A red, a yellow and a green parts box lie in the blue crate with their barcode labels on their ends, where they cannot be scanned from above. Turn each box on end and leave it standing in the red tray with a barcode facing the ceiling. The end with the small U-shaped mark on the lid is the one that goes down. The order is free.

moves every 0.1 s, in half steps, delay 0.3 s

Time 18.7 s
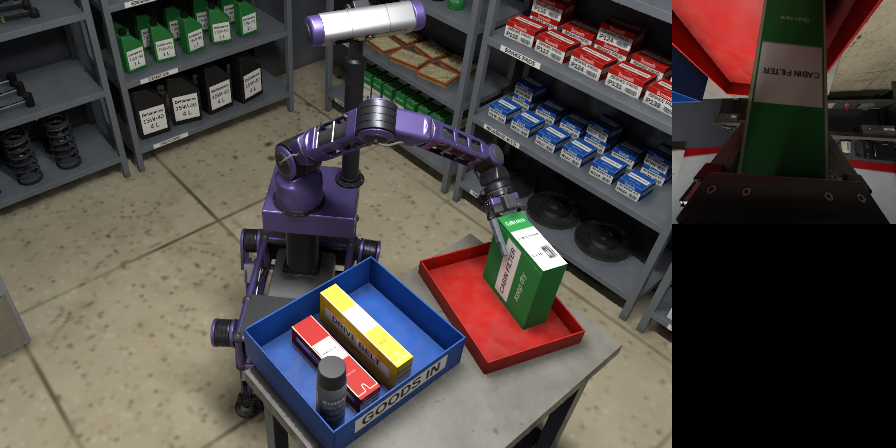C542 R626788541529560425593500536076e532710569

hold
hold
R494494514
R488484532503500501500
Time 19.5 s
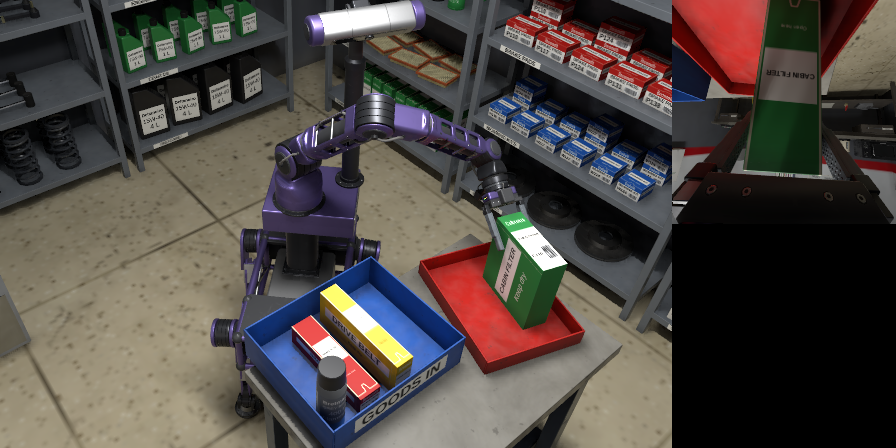C542 R624786546529560425593500536080e531708571

R469472564520508499500
R473462542522516490500
R473456517525524484500
R475456495527530479500
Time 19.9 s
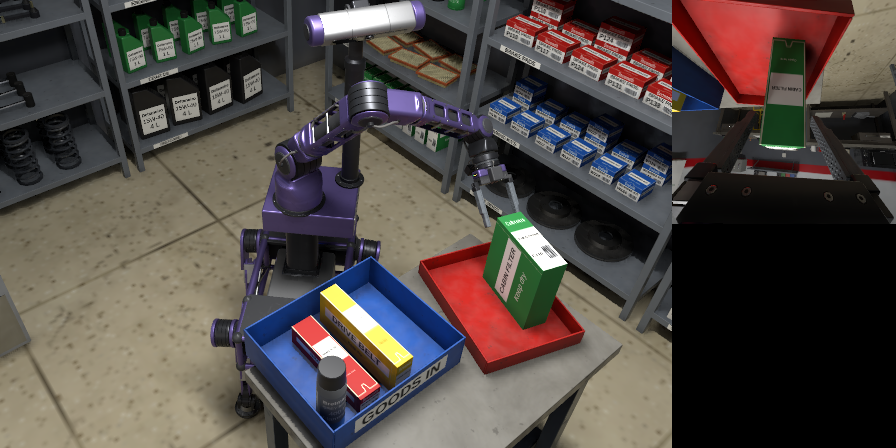C542 R618781562526568432594499535080e527703575

R474460473529538473500
R474468455530544470500e451486485
R471484438529550469500
R466500425530554468500
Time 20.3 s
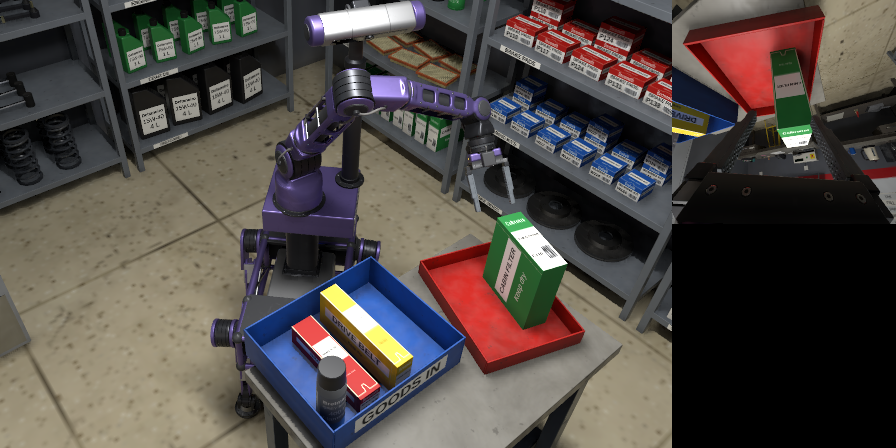C542 R612772564524577441597480513080e518697577

R459512415528556467500
R450524407528560467500
R443534406528560467500
R433538405526562468500
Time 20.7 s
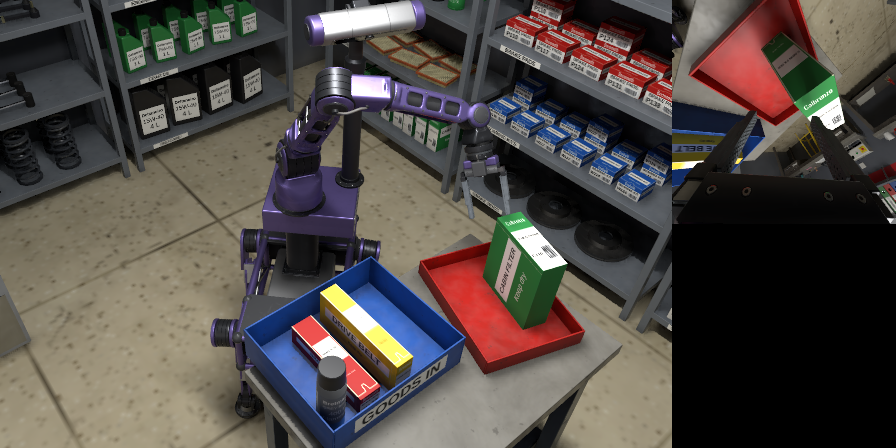C542 R605769550522584451586459469080e507694574

R424540409523564467500
R420540416523564467500
R409540420521564468500
R405538429521562471500
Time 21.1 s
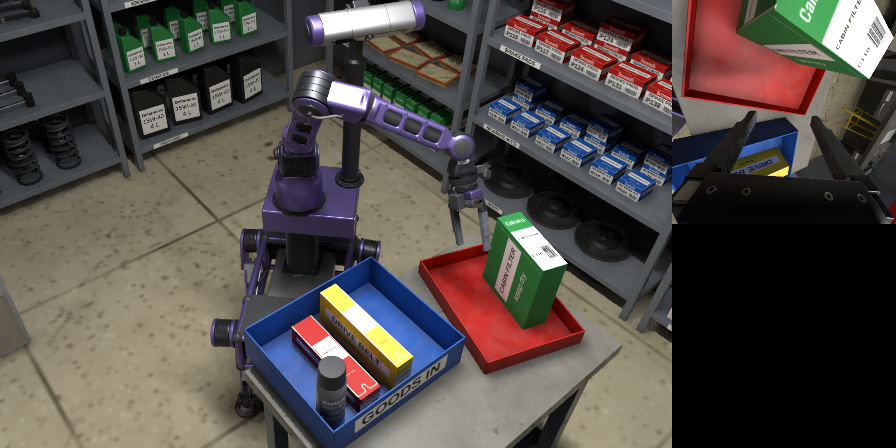C542 R589778527522588458543453423080e493694569

R398536437520560469500
R393532444518558470500
R386526457516556471500
R383522465514552472500
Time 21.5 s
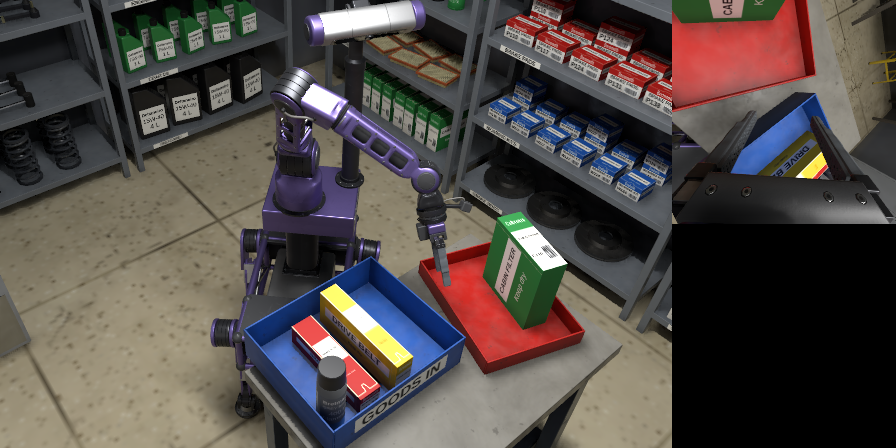C542 R571785512524589462496461408080e484693569

R381516473513548473500
R384512483511544474500
R392508494510540476500
R402506500509534479500e435502535
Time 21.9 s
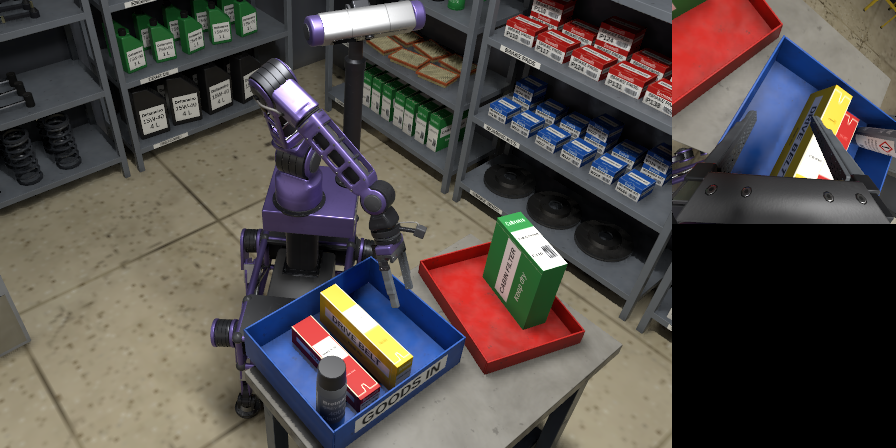C542 R546791502528588462451479416080e472691575

R419504505507526483500e434510529
R438504506504520486500
R468502504
hold
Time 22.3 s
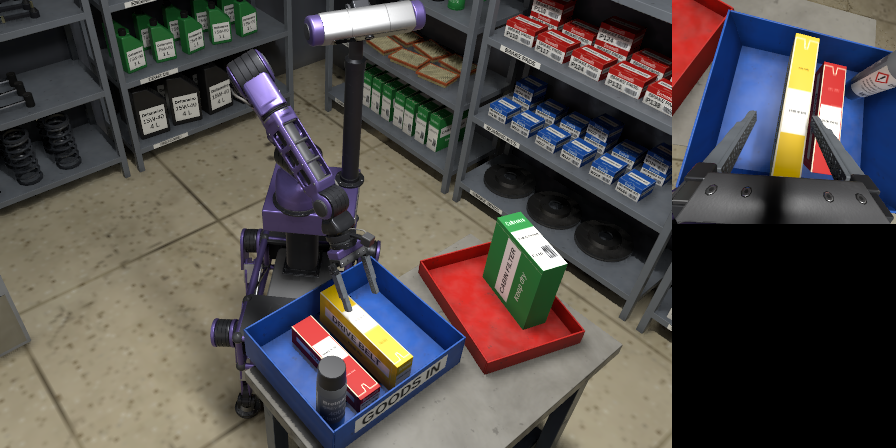C542 R523793501532586459426496432080e458690584

R500500500500500500500
hold
hold
R505514497
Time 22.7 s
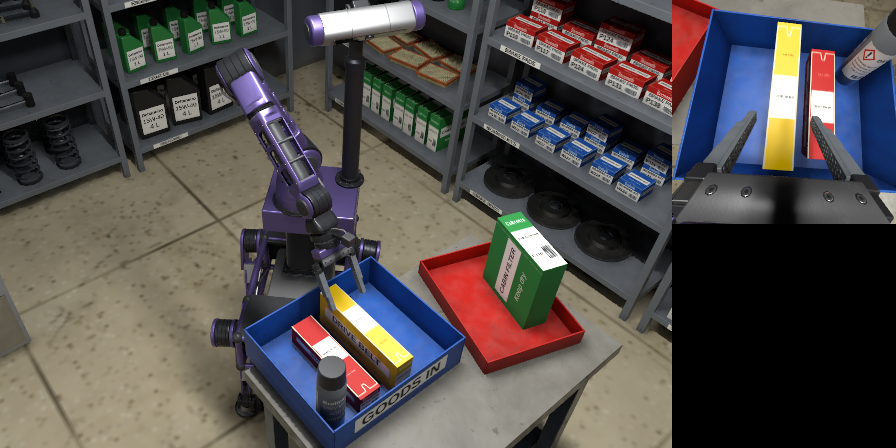C542 R517793502533585458422500437080e451691587

R508530493499500498500
R511544487496500497500
R513552486496500497500
R513554486496500497500
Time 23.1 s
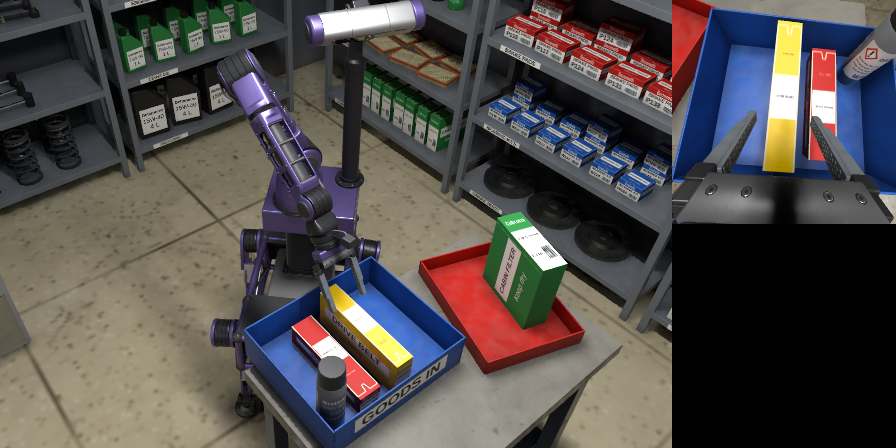C542 R518795502533584458422500437080e452691586

R509548488496500497486
R507536492
R503524494497500499480
R503512496
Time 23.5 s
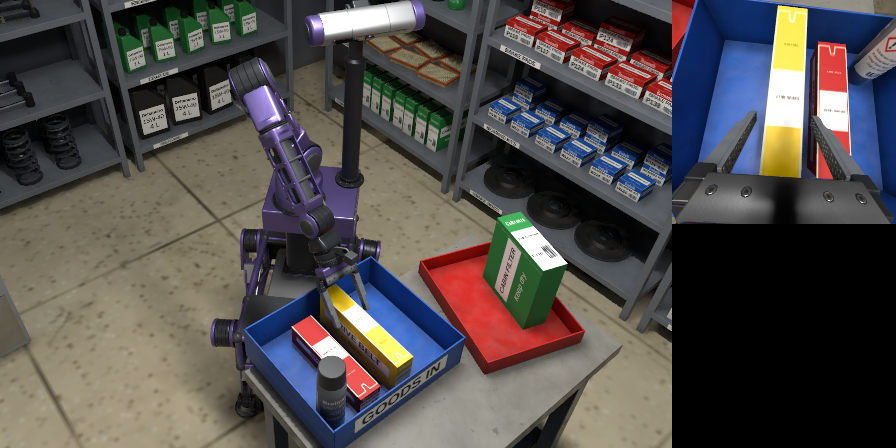C542 R520807499535583456422500437080e459692578

R502504499
hold
hold
R500500500500500500479
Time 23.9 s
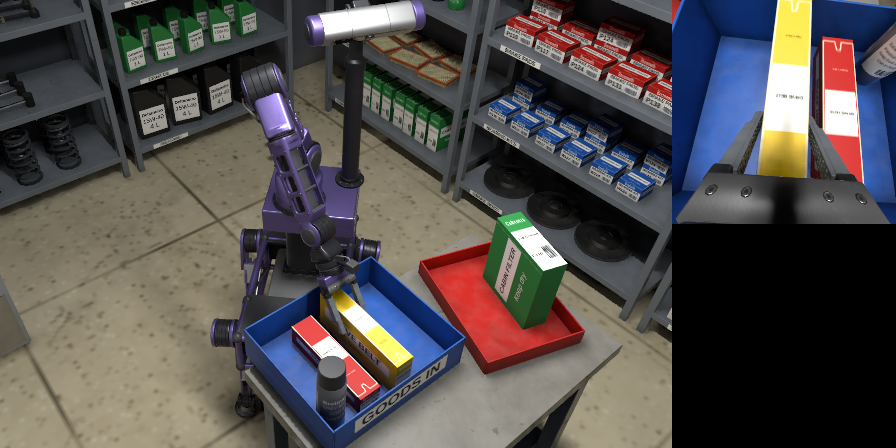C542 R521811497536582455422500437060e466692574

hold
hold
hold
hold
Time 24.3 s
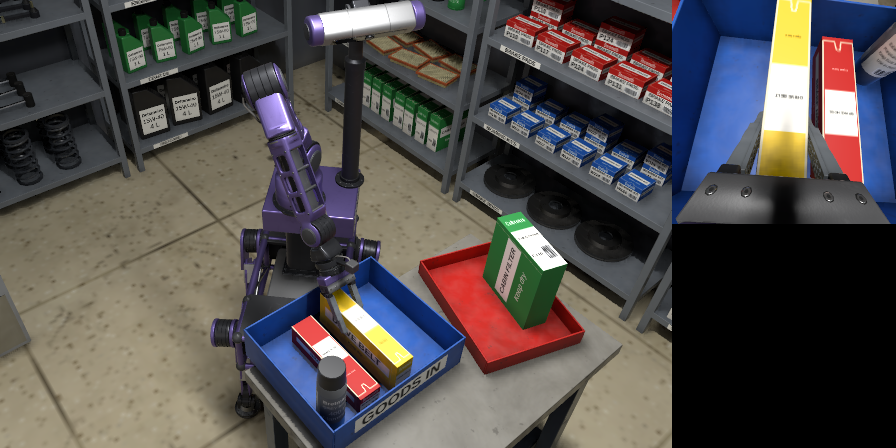C542 R521811497536582455422500437050e467692574

hold
R500488500
R500472500
R503444496
R503420494
R503402494
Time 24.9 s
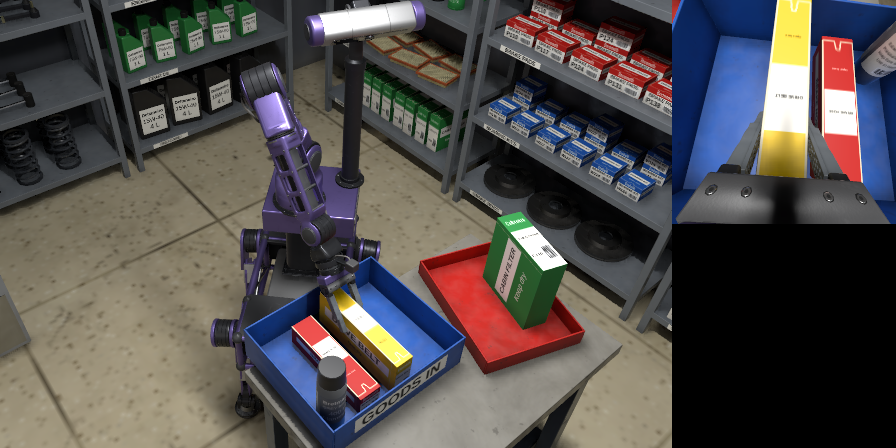C542 R521809498535583456422500437050e464692575

R507398492e461496541
R507414492e479496532
R507436492
R504464495
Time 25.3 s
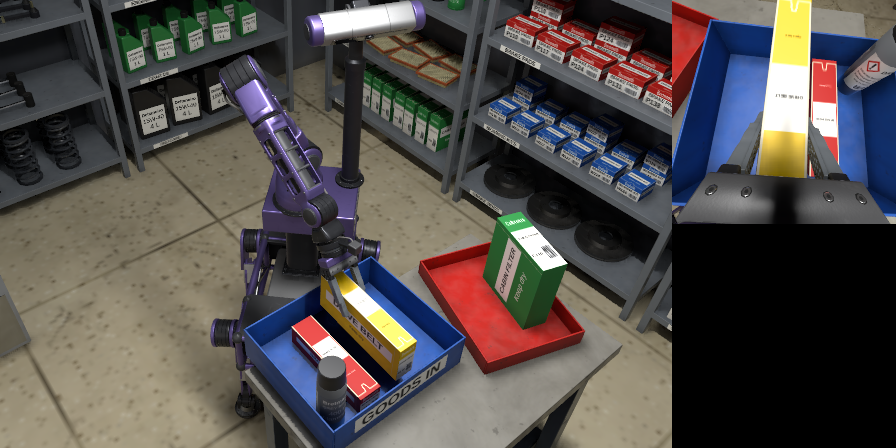C542 R522792497535583456422500437050e454692581

R504486498
hold
hold
R518492483494488506500
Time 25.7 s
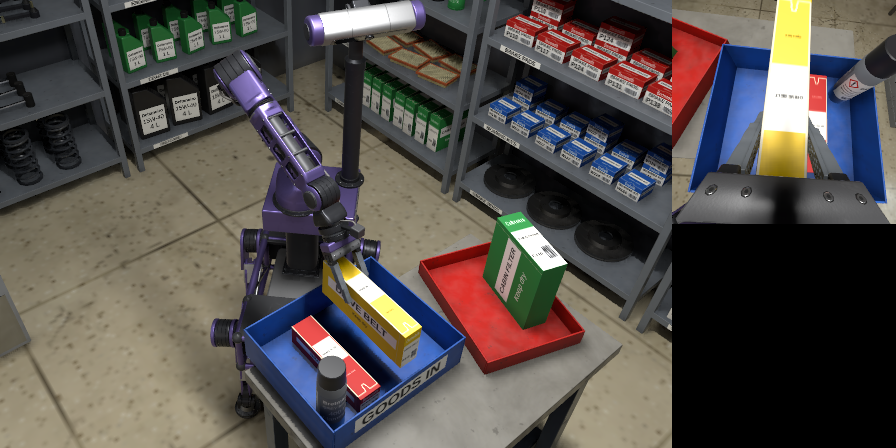C542 R523781496536582456422500437050e450691586

R538488470487476514500
R557486462481466519500
R567482464477456524500
R576480468472448529500
R581478477468444533500
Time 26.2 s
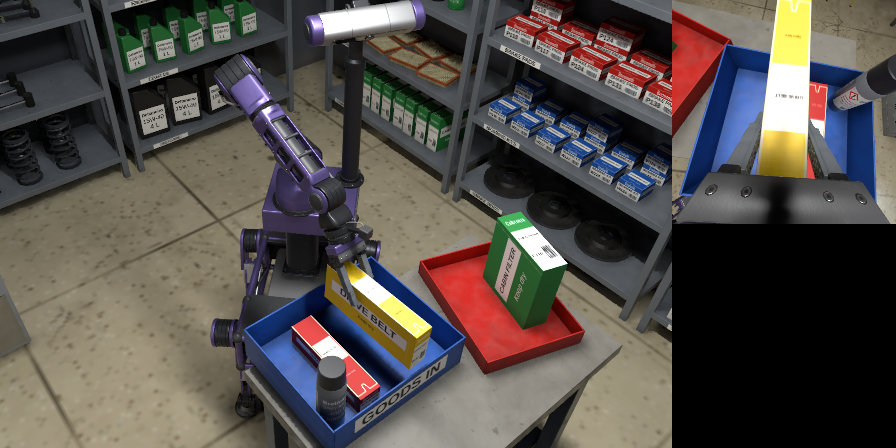C542 R527781492535583456429493430050e452693582

R586474488464440535500
R588472496464438538500e550502475
R590470506463438541500
R589470513463440541500
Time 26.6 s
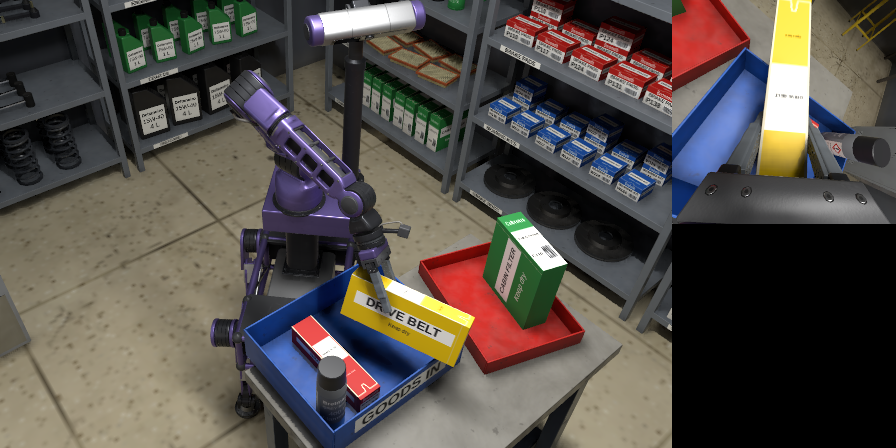C542 R543777485533582453465465413050e459696570

R588470521461440541500
R585472527461442541500
R585474531459444542500
R582478533460446544500
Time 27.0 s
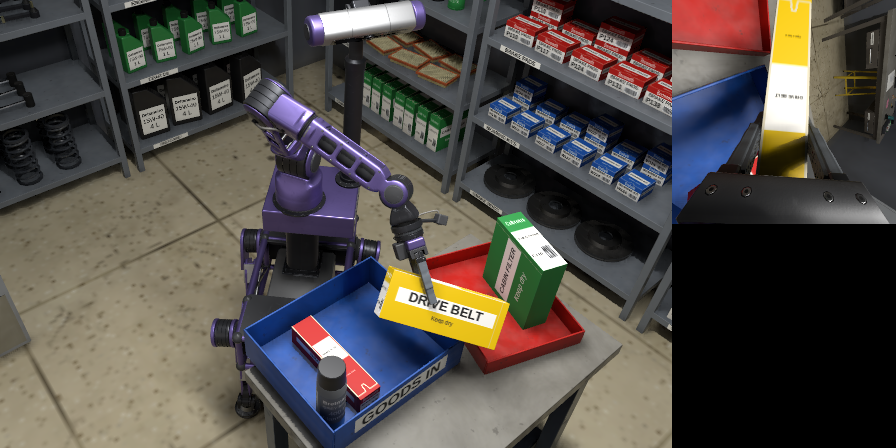C542 R563772486531579447522440423050e471697564

R577482538462446548500
R573486538462448548500
R566494535462450548500
R562500535464454547500
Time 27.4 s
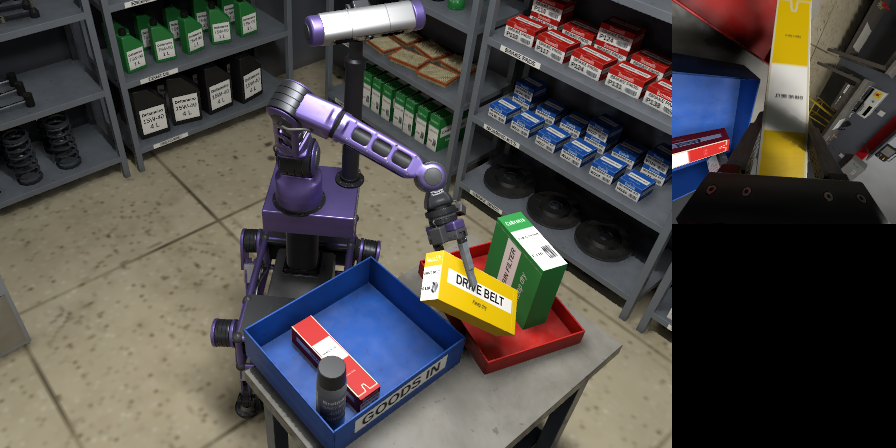C542 R582768492530572437570439463050e484697563

R553506535466460543500
R547512532472464540500
R536522524477472533500
R526534518483480523500
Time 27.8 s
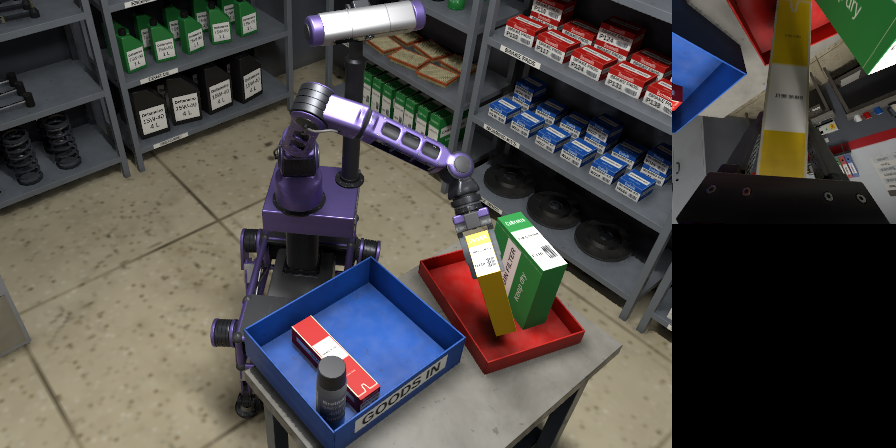C542 R597767500529564429594468510050e497698563

R513546511491488514500
R505552504497496504500
R498546501
R499530503
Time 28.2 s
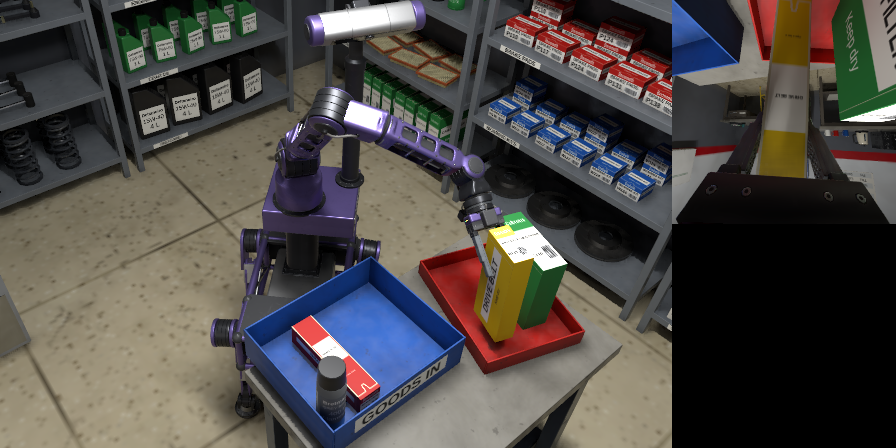C542 R605773506529558424594498534050e506701562

R498514501
R498508501
hold
hold
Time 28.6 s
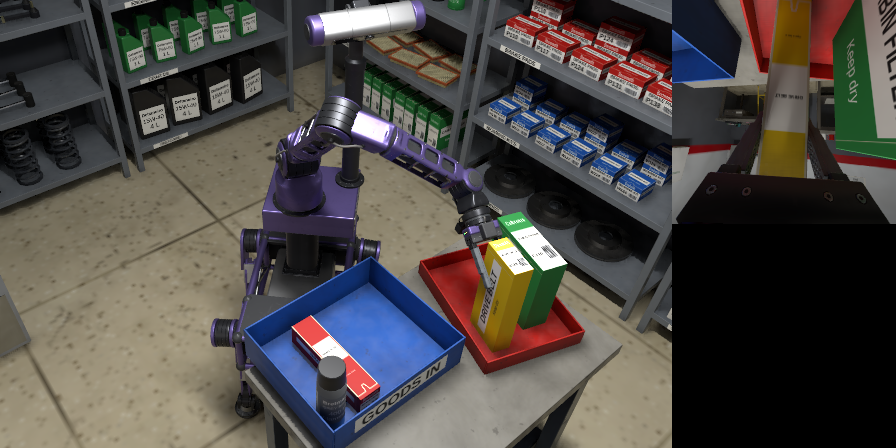C542 R606783506529558424593500536050e509705559

R500502500
hold
R500504500500500500514
hold
hold
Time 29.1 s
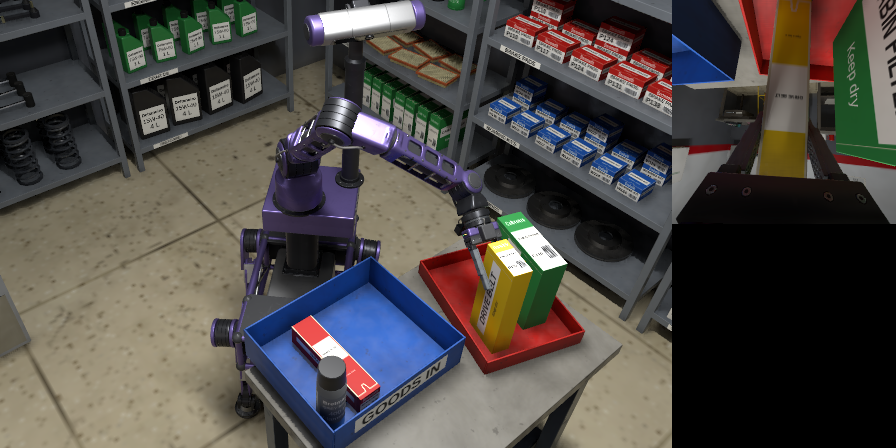C542 R606783506529558424593500536050e509705559

R500500500
Re499504494
hold
hold
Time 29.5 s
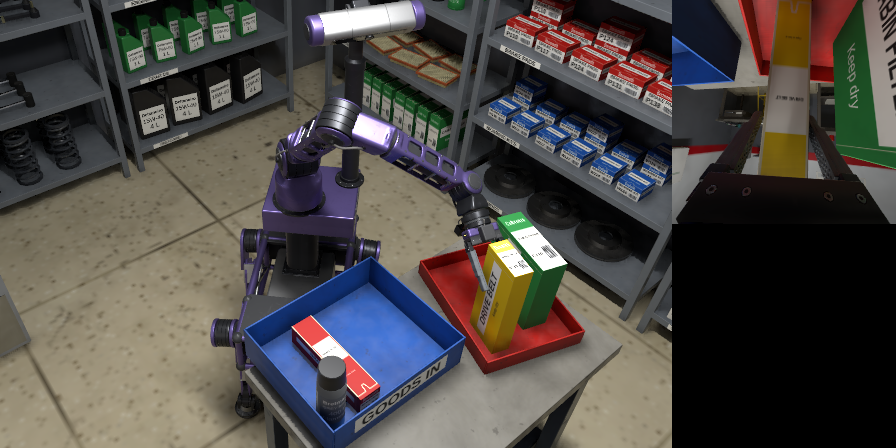C542 R606784506529558424593500536064e509705559

hold
R495492512500500500516
R490486528501500502500
R484484543506500503500
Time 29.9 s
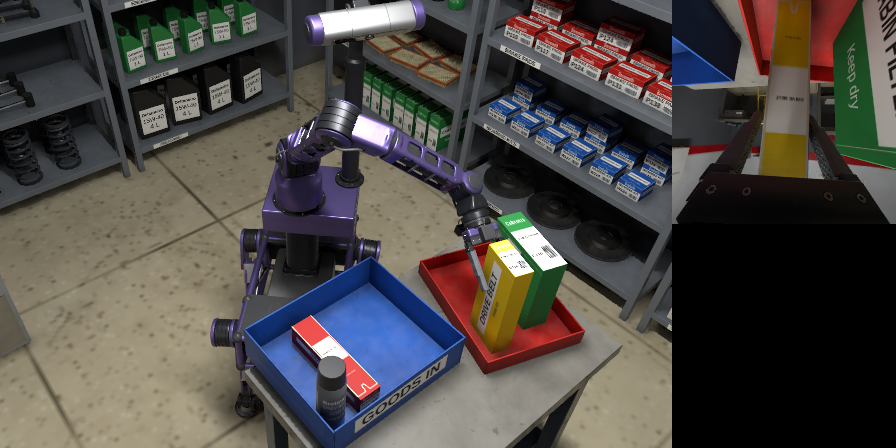C542 R606784506529558424593500536064e509706558

R479488550511500503500
R477494558514500504500
R479496562516502505500
R484482554519506501500e482484517
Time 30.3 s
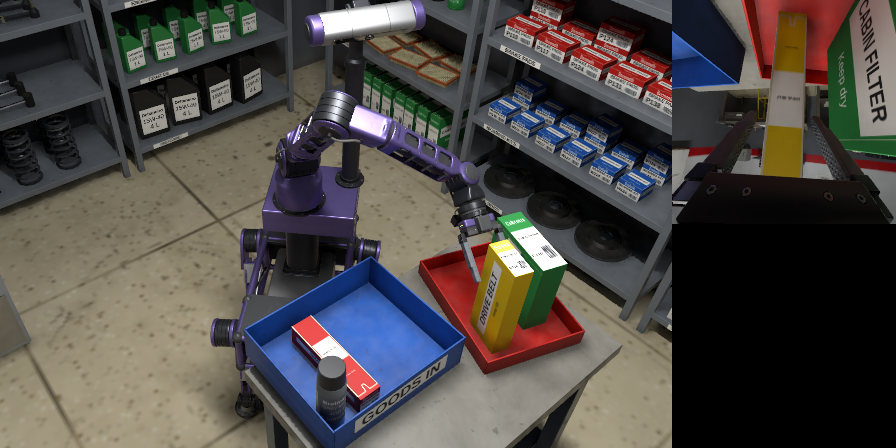C542 R603781513529561426593500536080e507702561

R492466545521510498500
R498452530525518491500
R502442521527524488500
R500438509527528483500
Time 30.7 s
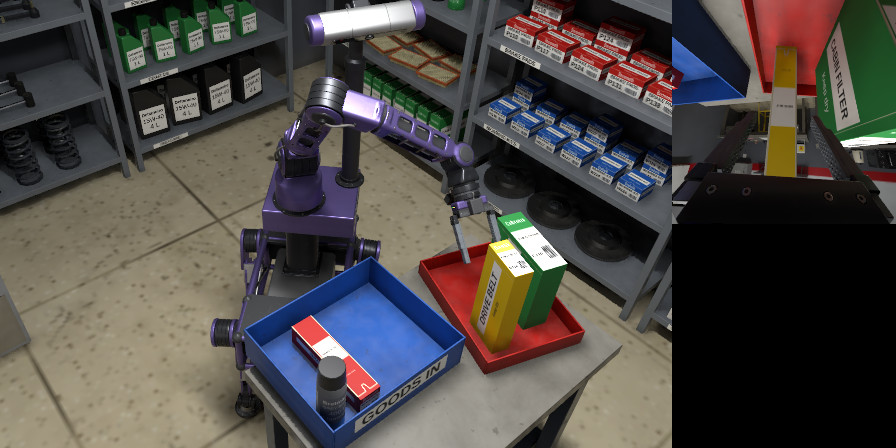C542 R599778526526570433594497533080e503697567

R497436499526532481500
R492438489525538480500
R485446476526542477500
R476460463525546475500
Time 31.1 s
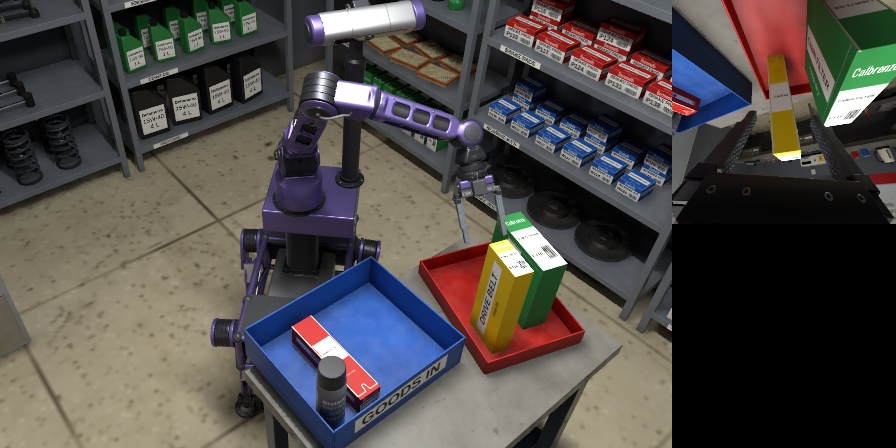C542 R599765530522580444597481512080e499694569

R465476453525550475500
R456492444522552474500
R446506438520554473500
R438522436520556473500
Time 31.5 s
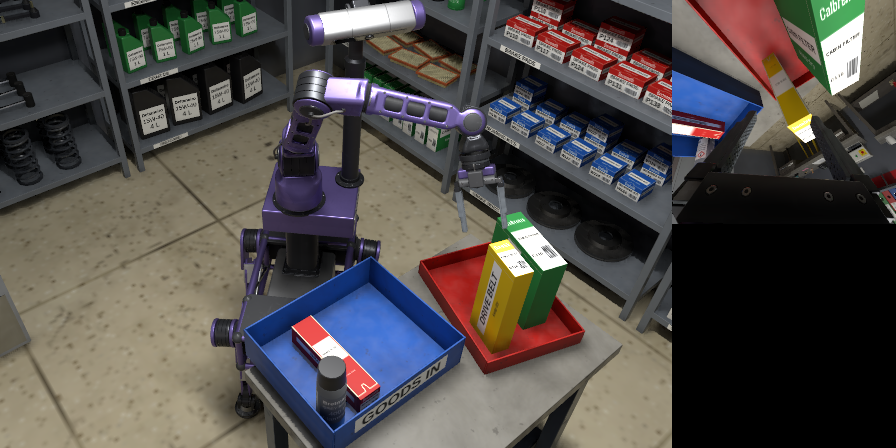C542 R594754524520587454591466475080e496694569

R431536435519556472500
R420546436517558473500
R413554440516558471500
R410560446514556472500
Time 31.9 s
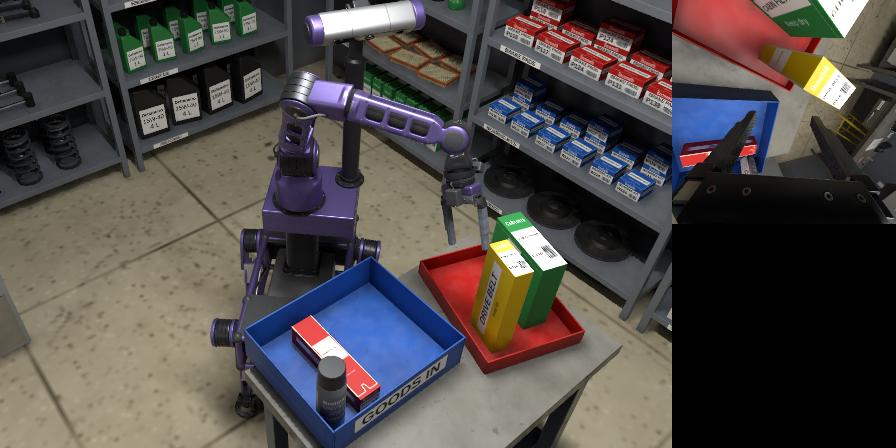C542 R582757510520590460563457435080e489694568

R404562449514556472500
R402564457513556470500
R398564466511554469500
R394564473511552469500
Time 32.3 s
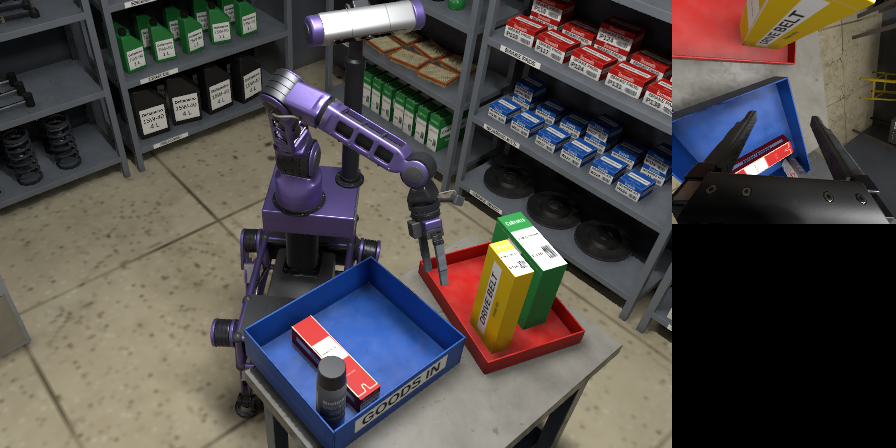C542 R563770497522590462518458411080e478693568

R395562477511550469500
R394560484511546469500
R392558490510544472500
R397554494510540472500
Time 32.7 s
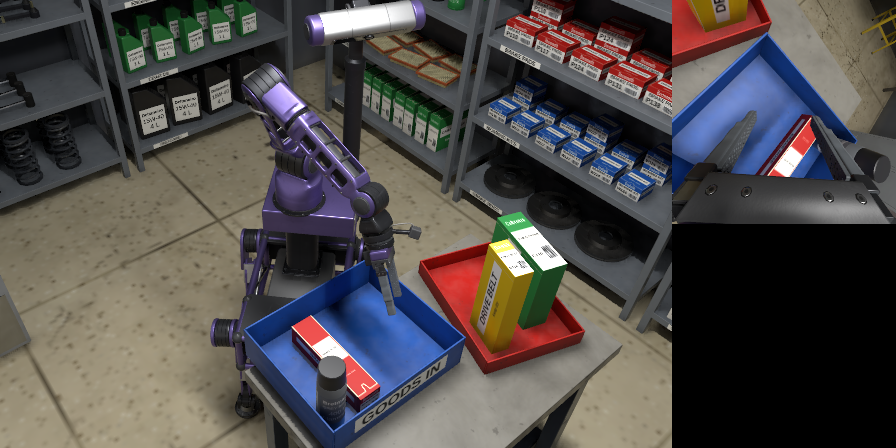C542 R540784489527588460471468410080e468692572

R406550498509534475500e433520507
R411544500508530477500
R426538501506526478500
R438532504505522484500
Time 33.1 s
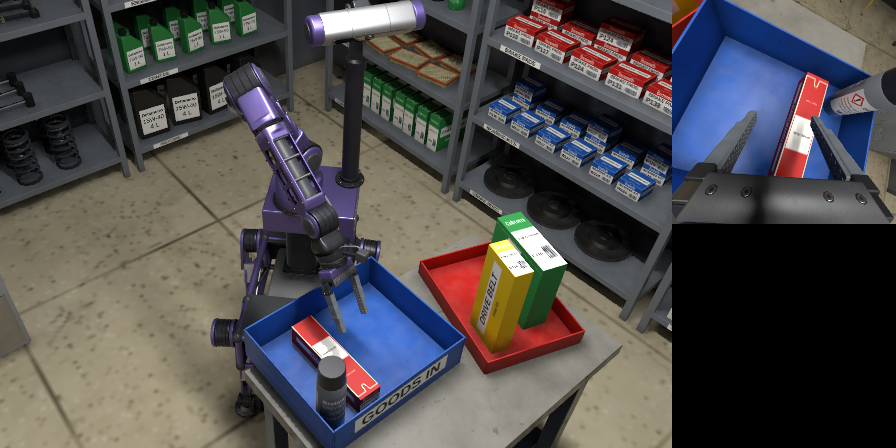C542 R517796487533584457438485423080e456694575

R452524503505516488500e455522509
R476512502
R490504499501502497500
hold
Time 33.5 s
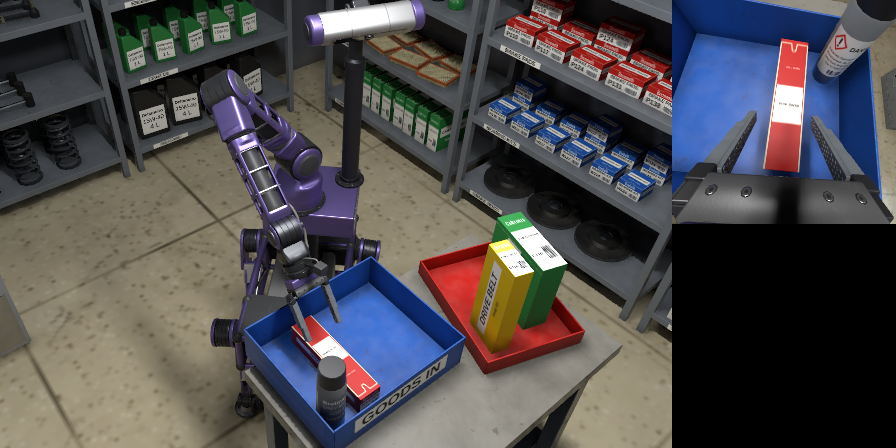C542 R502804488536581454424498436080e443699577

hold
R510512493
R518528483
R523542476
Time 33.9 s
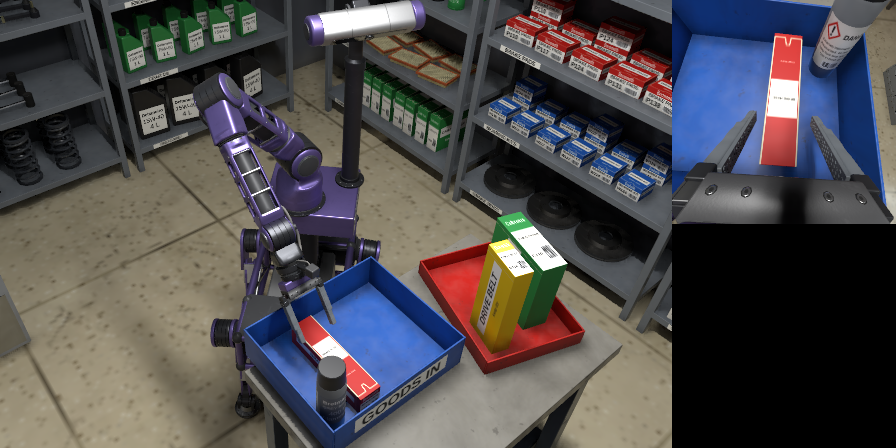C542 R500805488537581454422500437080e439702577

R525550471
R524552469
R522548472498500501496
R516536480
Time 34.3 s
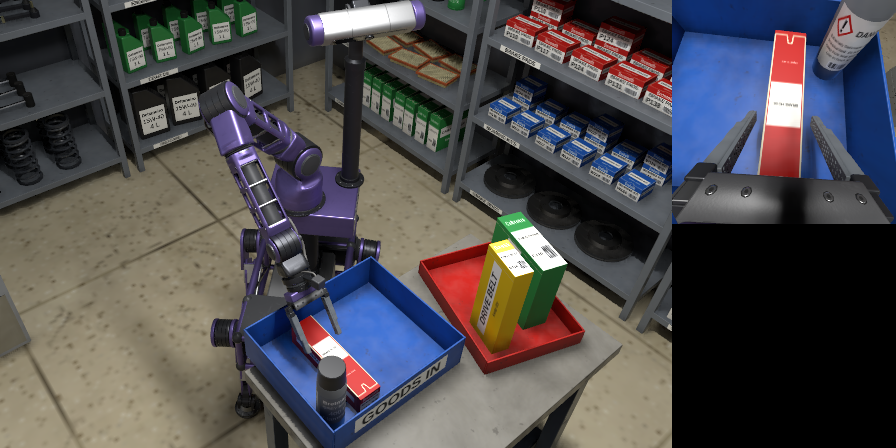C542 R504812484537581455422500437080e443703571

R510524485500500500494
R505512493
R503504496
R502500499
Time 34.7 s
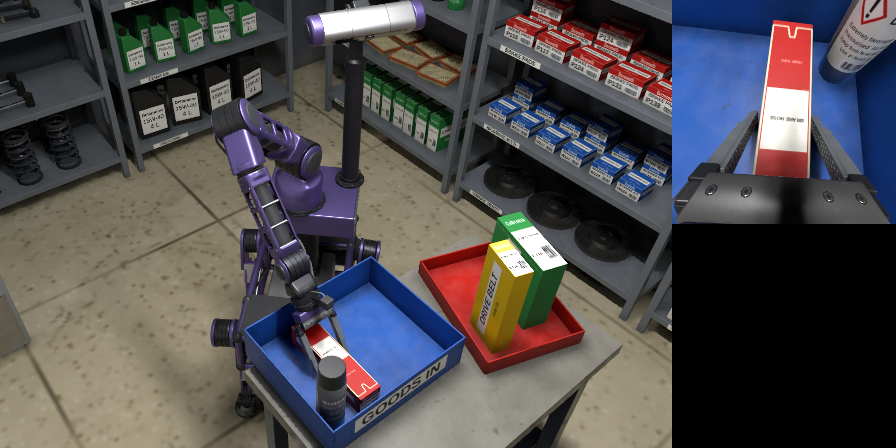C542 R508822478537581454422500437070e450707560

hold
hold
R500500500500502500479
hold
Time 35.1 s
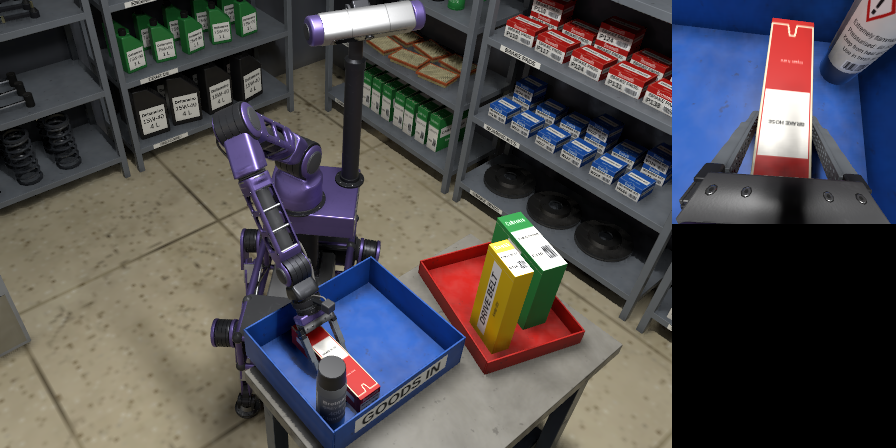C542 R509823477537581454422500437070e451708558

R500500500
hold
hold
hold
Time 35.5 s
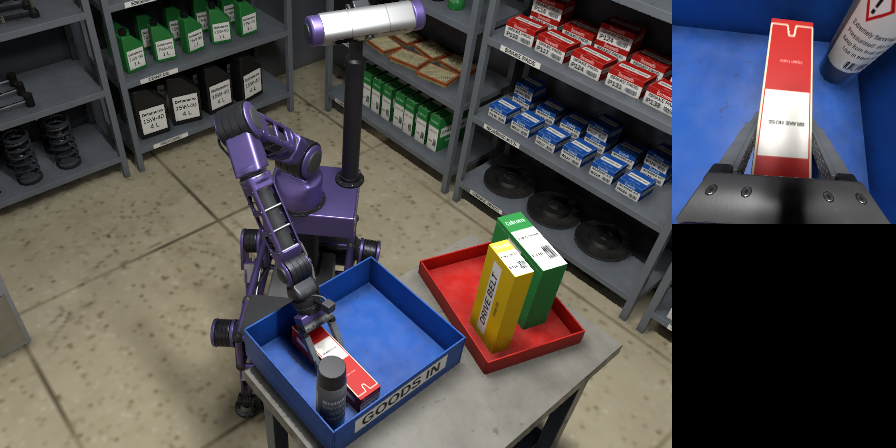C542 R509823477537581454422500438060e452708558

R500488500
R500472500
R500444500
R498420501
R500406500
R501404497e477480546
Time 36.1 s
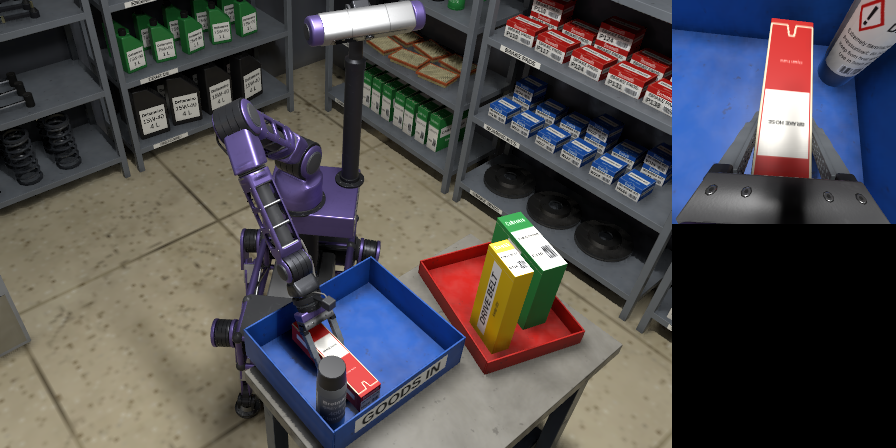C542 R509819478537581455422500438060e451707560

R502418499
R501438502
R500466500
hold
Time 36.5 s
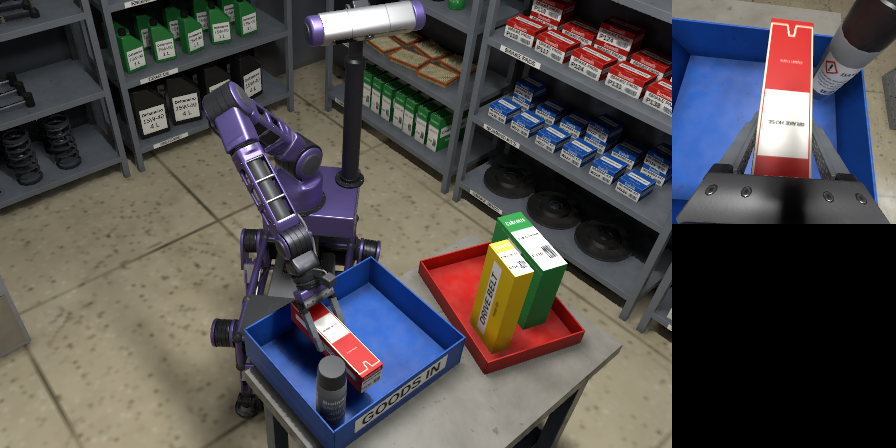C542 R509799477537581454422500438060e445702569

R502498499
R500498500
R503496501498498501500
R515488503496486509500
R534478509493472520500
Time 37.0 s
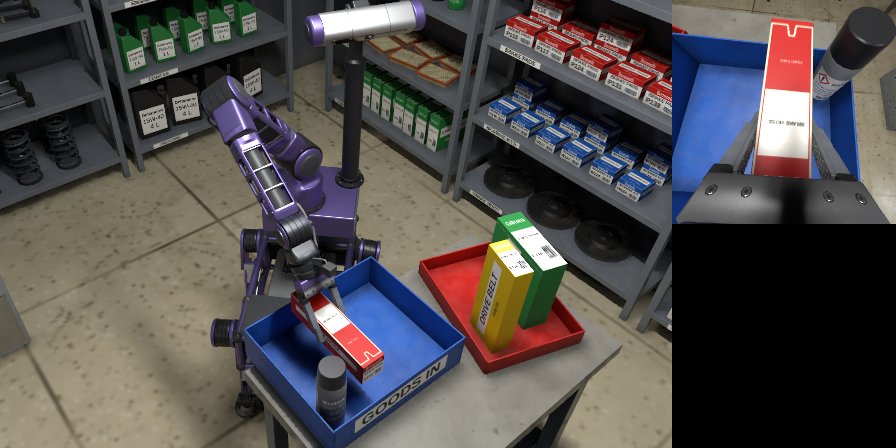C542 R509793478537581454422500437060e444701573

R549468515490460528500
R562462519488452533500
R572460525486442537500
R582458531487436539500e536494483
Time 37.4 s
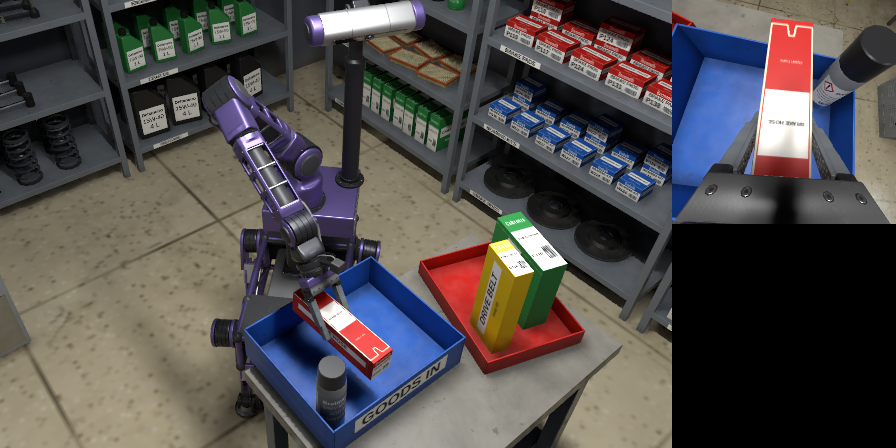C542 R512791478536582456430493429060e445700573

R586460538487432539500e540496478
R592464544485428540500e542498477
R591472551483428536500e542500477
R593480559484428534500e543500479
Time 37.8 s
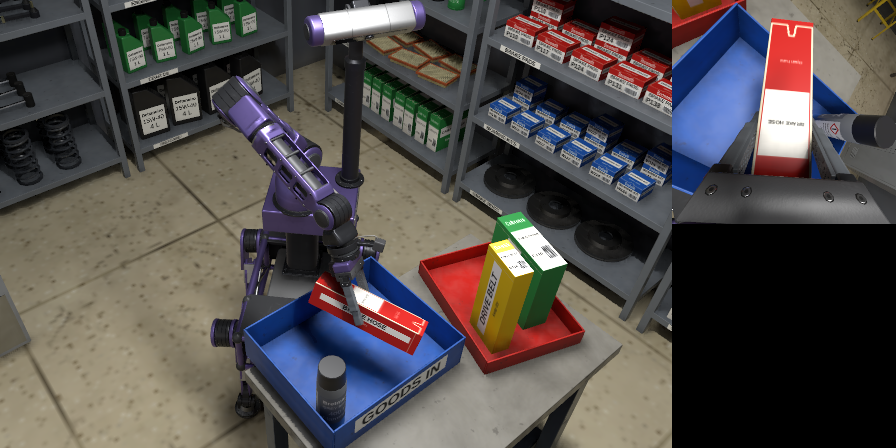C542 R528782484529588462471470409060e452699569

R587492564481426533500e542500482
R584502568480426531500e544500485
R585508570477430528500
R584512571473434526500
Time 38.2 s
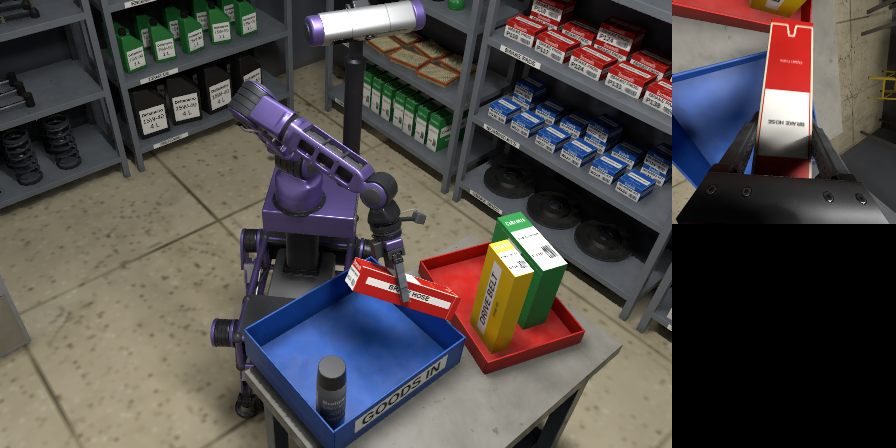C542 R548777495523591466533460415060e462699564

R585512570468440522500
R582508563466446521500
R573506560463452520500
R564504556461458521500
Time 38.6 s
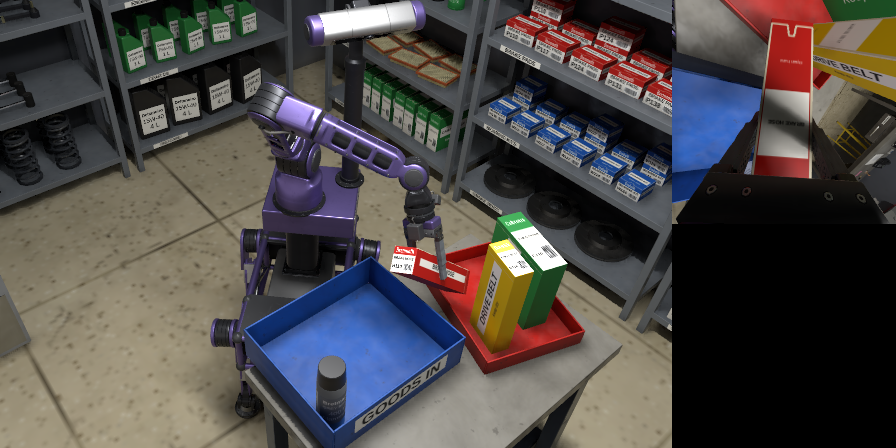C542 R567778511521590461580462455060e473698562

R555500548459462520500
R548498538460464522500
R544498526461470521500
R540500515465474519500
